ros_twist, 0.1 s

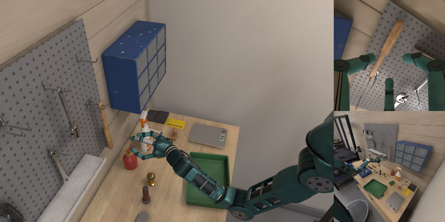R 705 -120 363, 100 -3 -6, 3 100 2, 60, tips 0 -39 153, 33 19 152, -34 19 153. Camera 350 552 1170, 23 -72 -65, -95 -31 0

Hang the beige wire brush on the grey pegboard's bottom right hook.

finished: true
